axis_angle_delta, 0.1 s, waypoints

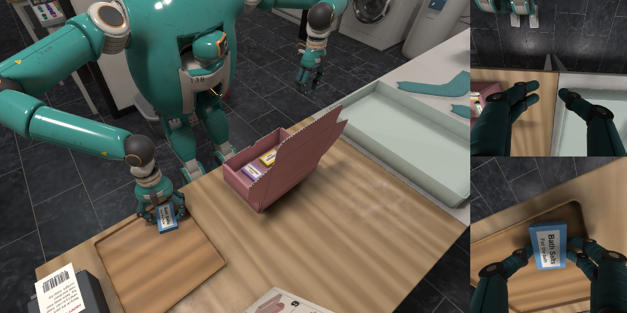R 437 -341 822, 16 -3 -99, 31 95 2, 50, tips 0 -30 146, 12 41 146, -12 33 147. L 352 277 934, 6 0 -100, 0 100 0, 29, tips 0 24 146, 12 -23 147, -12 -23 147. Base. Camera 850 -384 1480, -54 37 -75, 58 81 -2

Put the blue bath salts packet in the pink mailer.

right position: 0.0 0.0 -0.1; rotation: -0.93 0.36 0.04 0.6; gripper: 1.7; thumb: 0.0 2.2 -0.6; index: 0.0 -1.2 0.1; middle: 0.0 -1.7 -0.4
left position: 0.0 0.0 0.0; gripper: 2.9; thumb: 0.0 0.0 0.0; index: 0.0 0.0 0.0; middle: 0.0 0.0 0.0
base: 0.0 0.0 0.0
